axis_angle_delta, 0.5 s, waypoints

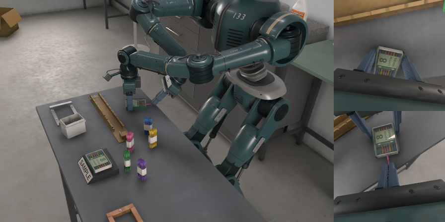R 391 -65 20, 60 -25 -76, -38 -92 0, 0. L 485 -105 18, 0 -1 -100, -40 -92 1, 60. Base. Camera 920 930 734, -42 -71 -56, -87 49 3

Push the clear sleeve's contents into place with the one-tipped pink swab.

right position: 1.1 -0.5 0.0; gripper: 0.0
left position: 0.0 0.0 -0.1; gripper: 5.9
base: 0.0 0.0 0.0
